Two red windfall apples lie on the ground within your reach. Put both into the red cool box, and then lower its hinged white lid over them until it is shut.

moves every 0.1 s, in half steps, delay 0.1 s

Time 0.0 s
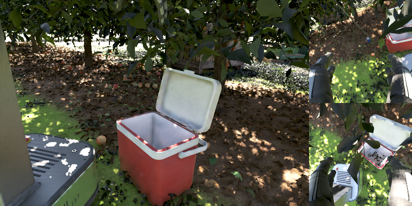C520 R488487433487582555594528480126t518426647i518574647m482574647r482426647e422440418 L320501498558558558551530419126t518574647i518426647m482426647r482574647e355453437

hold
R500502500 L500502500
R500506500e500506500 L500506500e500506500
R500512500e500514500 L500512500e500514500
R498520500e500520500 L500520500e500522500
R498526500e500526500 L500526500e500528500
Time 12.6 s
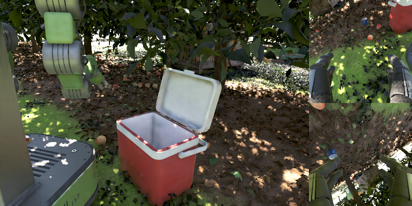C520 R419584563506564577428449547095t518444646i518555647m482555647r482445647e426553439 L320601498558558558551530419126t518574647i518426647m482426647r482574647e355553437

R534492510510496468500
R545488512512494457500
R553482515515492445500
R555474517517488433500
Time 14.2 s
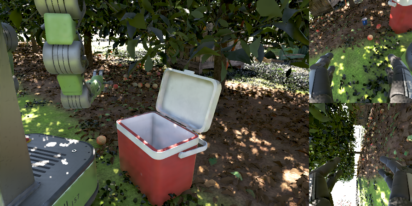C520 R416582569492509599523597493095t518444646i518555647m482555647r482445647e428560432 L320601498558558558551530419126t518574647i518426647m482426647r482574647e355553437

R475636447471456398500e503510488
R493628442471458408500e503506488
R511620440472462418500e503506490
R521606441474466429500e502504494
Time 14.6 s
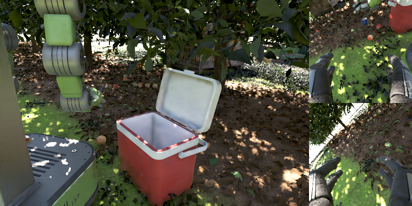C520 R409611558478540589585553496095t518444646i518555647m482555647r482445647e429562429 L320601498558558558551530419126t518574647i518426647m482426647r482574647e355554437

R527586447475472441500e500502494
R530566455478478451500e500502496
R526548465484484463500e500502498
R517530477489490475500e500502498
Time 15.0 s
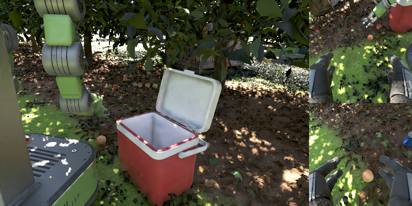C520 R415632545486565574599507513095t518444646i518555647m482555647r482445647e429563427 L320601498558558558551530419126t518574647i518426647m482426647r482574647e355554437

R509514488e500500500
R504504496498498498500e500500502
R502498500500500500500e500500502
Re500502502
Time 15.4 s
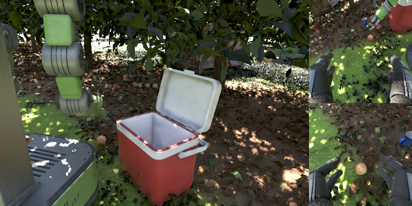C520 R417636543488569571599500516095t518444646i518555647m482555647r482445647e429563427 L320601498558558558551530419126t518574647i518426647m482426647r482574647e355554437

hold
R498502500 L500502500
R498512500e500516500 L500512500e500510500
R500528500e500534498 L500530500e500528500
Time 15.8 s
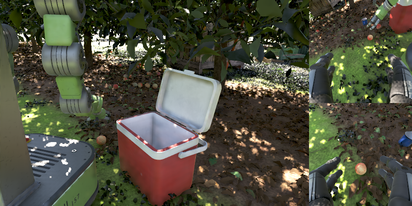C520 R417636543489569572599500516095t518444646i518555647m482555647r482445647e429564427 L320601498558558558551530419126t518574647i518426647m482426647r482574647e355555437

R500544500e500548498 L500544498e500544500
R500552500e500550502 L500552500e500550500
R500558498e500548504 L500558500e500552500
R500552500e500546504 L500554500e500550500
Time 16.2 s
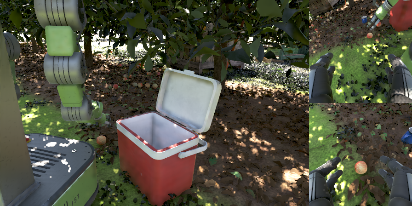C520 R417646543489569572599500516095t518444646i518555647m482555647r482445647e429574428 L320611498558558558551530419126t518574647i518426647m482426647r482574647e355565437

R500544500e500546502 L500546498e500546500
R500540500e500546500 L500540498e500544500
R500534500e500546496 L500534500e502542500
R500520500e500534496 L500520500e502530500
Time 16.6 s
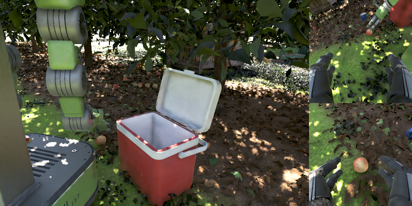C520 R417655543489569572599500516095t518444646i518555647m482555647r482445647e429582428 L320621498558558558551530419126t518574647i518426647m482426647r482574647e355572437

hold
hold
hold
hold
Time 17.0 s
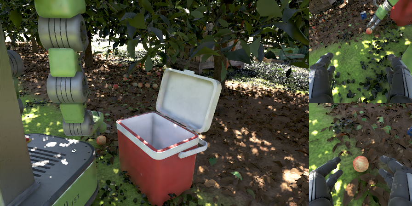C520 R417658543489569572599500516095t518444646i518555647m482555647r482445647e429586427 L320623498558558558551530419126t518574647i518426647m482426647r482574647e355576437

hold
R500518508t500510500i500495500m500494500r500506500
R499538518t500516500i500489500m500489500r500511500
R497548524i500488500m500488500r500512500
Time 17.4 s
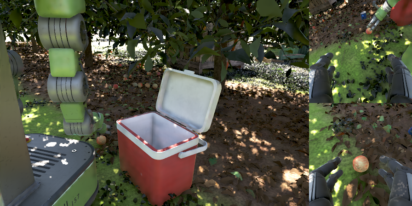C520 R417660544489569572599500516088t518449647i518553647m482553647r482447647e429586428 L320623498558558558551530419126t518574647i518426647m482426647r482574647e355576437

R497550524t500506500i500488500m500488500r500512500
R497550526t500501500i500495500m500495500r500505500
R497548524t500501500i500495500m500495500r500505500
R497540520t500493500i500498500m500498500r500502500
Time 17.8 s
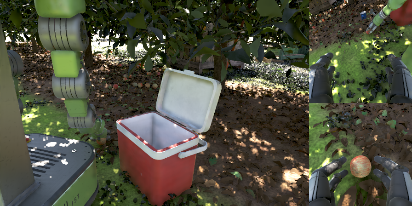C520 R416673551489569572599500516066t518459646i518541647m482541647r482459647e428584444 L320623498558558558551530419126t518574647i518426647m482426647r482574647e355576437

R497528514t500501500i500490499m500490499r500510499
R500514508t500503500i500498500m500498500r500502500
Ri500496500m500496500r500504500
Rt500507499i500493499m500492499r500509499
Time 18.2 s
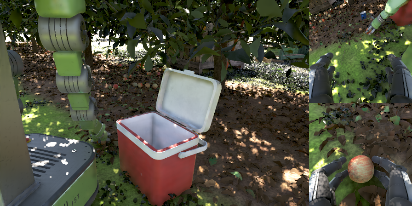C520 R416677553489569572599500516060t518460647i518536646m482536646r482463646e427581451 L320623498558558558551530419126t518574647i518426647m482426647r482574647e355576437

Rt500501500i500502500m500502500r500498500
hold
R500498500i500506500m500505500r500496500
Ri500503500m500502500
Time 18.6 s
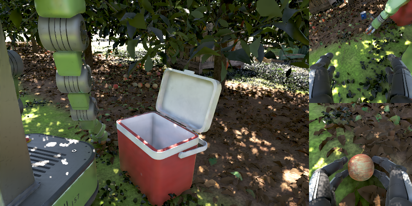C520 R416677552489569572599500516059t518462647i518537646m482538646r482462646e427581451 L320623498558558558551530419126t518574647i518426647m482426647r482574647e355576437

R498498500r500499500
hold
hold
hold
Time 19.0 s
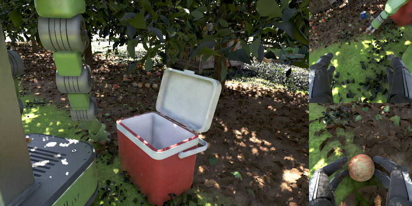C520 R416677553489569572599500516061t518462647i518538646m482538646r482461646e427581451 L320623498558558558551530419126t518574647i518426647m482426647r482574647e355576437

Rt500505500i500495500m500495500r500505500
hold
Rt500505500m500495500r500505500
Rt500505500i500495500m500495500r500505500
Rt500501500i500495500m500501500r500499500
Rt500502500i500498500m500497500r500503500
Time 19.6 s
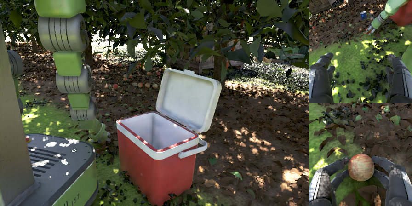C520 R416677552489569572599500516051t518467647i518533647m482535647r482465647e427581451 L320623498558558558551530419126t518574647i518426647m482426647r482574647e355576437

Rt500506499i500492499m500490499r500509499
Rt500511498i500486497m500483497r500517497
R500482502t500513497i500483496m500482496r500518496
R500452502
R505422510500502500500t500511497
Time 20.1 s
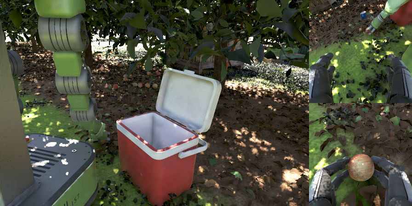C520 R415674553489569571599500516048t519469647i518532646m482533647r482467647e427582450 L320623498558558558551530419126t518574647i518426647m482426647r482574647e355576437

R511400521498506500500
R516390533498510502500
R520392543498512502500
R524396549498514502500
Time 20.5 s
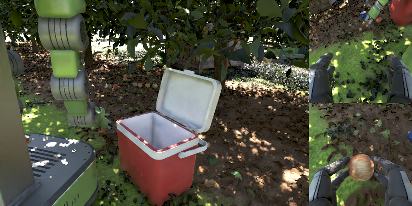C520 R419651559492570571600501510047t519469646i518532646m482533646r482467646e428582442 L320623498558558558551530419126t518574647i518426647m482426647r482574647e355576437

R523396551496516502500
R524396549496516500500
R524396549496514500500
R530396544496516502500
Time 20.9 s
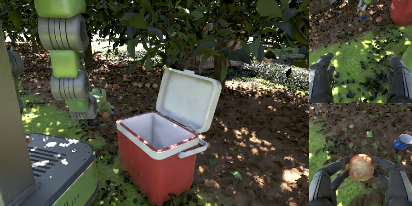C520 R424630569500572569600502499047t519469646i518532646m482533646r482467646e428576449 L320623498558558558551530419126t518574647i518426647m482426647r482574647e355576437

R536396534496518502500
R547398518496518502500
R558404501494520502500
R569416479494522502500e514486503
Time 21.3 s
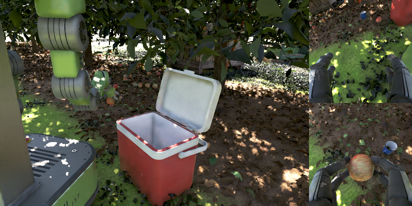C520 R433611574507574567599503487047t519469646i518532646m482533646r482467646e429571455 L320623498558558558551530419126t518574647i518426647m482426647r482574647e355576437

R576432458494522500500e517498487
R579452440494520500500
R580468428496518502500
R578482420496516502500
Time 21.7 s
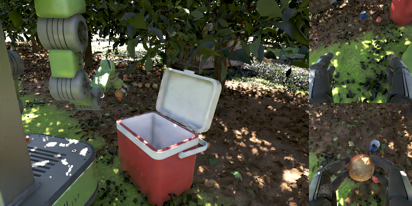C520 R451597562517577562595503470047t519469646i518532646m482533646r482467646e433570450 L320623498558558558551530419126t518574647i518426647m482426647r482574647e355576437

R576490416496516500500
R575496412496516500500
R573498412494514502500
R573498412494514502500
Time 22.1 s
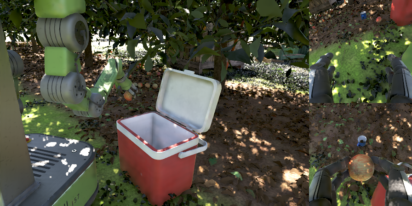C520 R465596546522578558592503461047t519469646i518532646m482533646r482467646e435572440 L320623498558558558551530419126t518574647i518426647m482426647r482574647e355576437

R573498412496514500500
R573498412496514500500
R575498412496516500500
R575498412496516500500
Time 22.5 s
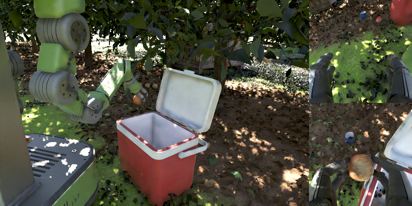C520 R481595527527580553588503452047t519469646i518532646m482533646r482467646e435573430 L320623498558558558551530419126t518574647i518426647m482426647r482574647e355576437

R573498412494514502500e498504470
R573496412494514502500e499504476
R572496414496516500500e499500478
R572496414496516500500e499498484
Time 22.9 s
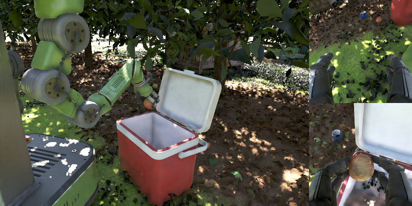C520 R499594506532582547581502441047t519469646i518532646m482533646r482467646e435574422 L320623498558558558551530419126t518574647i518426647m482426647r482574647e355576437

R573498412494514500500e501498490
R572498414496514500500e504498494
R568496419496514500500e508496498
R560496429496512502500e514498501
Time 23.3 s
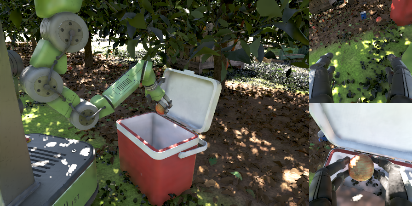C520 R514594488536584541575501433047t519469646i518532646m482533646r482467646e436573420 L320623498558558558551530419126t518574647i518426647m482426647r482574647e355576437

R547496444496510500500
R530498463498508500500
R513498483
hold
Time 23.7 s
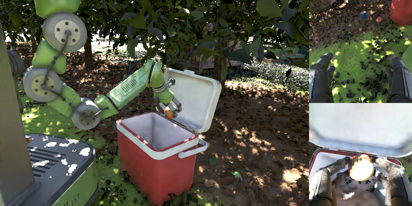C520 R521594479537585538571501430047t519469646i518532646m482533646r482467646e438573420 L320623498558558558551530419126t518574647i518426647m482426647r482574647e355576437

hold
hold
R494524498492494504500
R490552493486486507500
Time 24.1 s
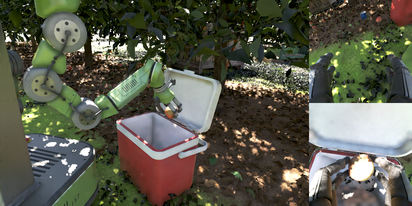C520 R521594479537585538571500430047t519469646i518532646m482533646r482467646e438573420 L320623498558558558551530419126t518574647i518426647m482426647r482574647e355576437

R486576491481480511500
R485586487479478515500
R483594487477478515500
R483596487477478515500
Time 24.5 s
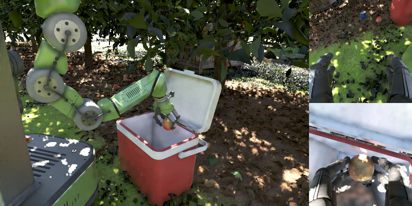C520 R518611477524593529581498441047t519469646i518532646m482533646r482467646e439574421 L320623498558558558551530419126t518574647i518426647m482426647r482574647e355576437

R481598487479478515500
R483596487479478515500
R483596487477478515500
R483596489477478513500
